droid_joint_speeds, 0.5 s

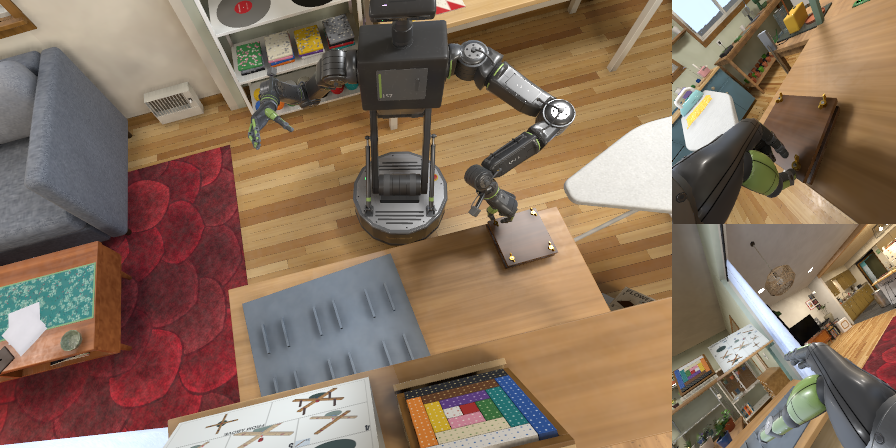R joints -24 27 72 143 86 -49 58, 316 -398 1211, 79 61 -8, 60 -73 32, 96, tips 15 -12 123, 21 106 124, 4 106 125, -13 107 122, -28 104 102. L joints 79 52 -90 107 51 -105 124, 478 324 930, 1 0 -100, -32 -95 0, 8, tips 15 -30 124, 15 -64 125, 7 -43 74, -10 -40 66, -22 -39 59. Torso joints 442. Base. Camera 1061 -10 2226, -39 -15 -91, -7 99 -14

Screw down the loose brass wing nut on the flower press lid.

[0.00, 0.00, 0.00, 0.00, 0.00, 0.00, 0.01, 0.00, 0.000, 0.000, 0.000, 0.000, 0.000, 0.000, 0.000, 0.000, 0.000, 0.000, 0.000, 0.000, 0.000, 0.000, 0.000, 0.01, 0.37, -0.19, 0.29, -0.32, 0.83, -0.92, 0.97, 0.001, -0.013, -0.003, 0.002, 0.014, -0.003, 0.000, 0.000, 0.000, 0.000, 0.000, 0.000, 0.000, 0.000, 0.000, -0.001, 0.000, 0.000, 0.000]
